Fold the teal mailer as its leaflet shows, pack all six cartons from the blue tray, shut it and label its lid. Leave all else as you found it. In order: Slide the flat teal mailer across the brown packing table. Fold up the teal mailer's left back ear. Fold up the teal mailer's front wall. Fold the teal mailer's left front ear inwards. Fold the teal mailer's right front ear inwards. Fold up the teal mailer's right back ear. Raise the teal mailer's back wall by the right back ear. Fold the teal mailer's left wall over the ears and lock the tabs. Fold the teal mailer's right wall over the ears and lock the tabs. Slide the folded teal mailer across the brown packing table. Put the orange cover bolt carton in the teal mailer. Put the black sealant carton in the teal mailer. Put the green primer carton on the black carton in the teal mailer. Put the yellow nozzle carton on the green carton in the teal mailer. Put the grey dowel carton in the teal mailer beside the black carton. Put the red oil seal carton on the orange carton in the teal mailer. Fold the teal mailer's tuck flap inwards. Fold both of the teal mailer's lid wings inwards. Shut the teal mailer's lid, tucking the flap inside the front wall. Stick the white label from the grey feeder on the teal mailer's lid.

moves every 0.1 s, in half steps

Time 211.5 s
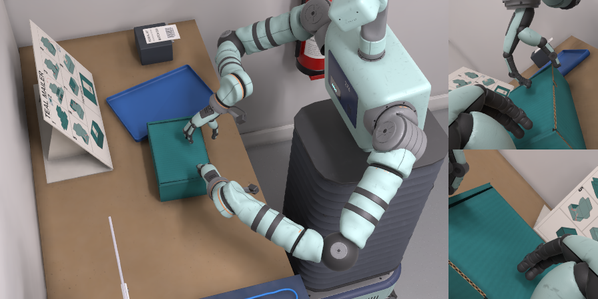C550 R493846557500600499402500479049t513508605i518570606m504571606e514825633 L499848520491592539553537424034t512483605i518437605m503437606e577822449

R497482587501500502500t500511500i500489500m500488500 L482460516485484492500t500509500i500491500m500492499
R491498604499500504500t500511500i500488500m500488500 L473472519480480492500
R490502606500500506500t500501500i500498500m500499500 L466482519480478492500i500497500
R489504602499500509500t500510498i500492498m500496498 L464486518480478492500
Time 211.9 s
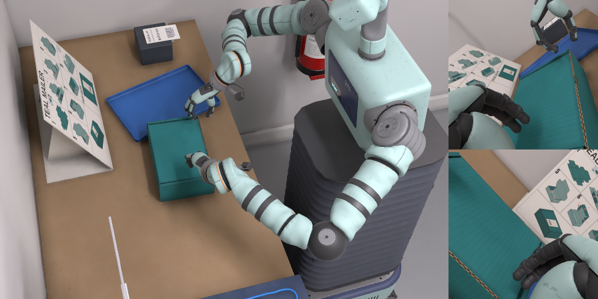C550 R491845580496600499402496479030t513518605i518560606m504561606e521822654 L492844523493597524566523429049t512491605i518430605m503430605e568813450

R488504600499500511500t500502500i500497500m500497500 L465484515479478492500
R489504602498500513500t500503500m500496500 L464484514479476492500
R489504602496500514500t500507498i500495499m500497499e588456596 L464486514480476492500
R489504602497500516500t500501500i500500499m500499500 L466486517480478490500
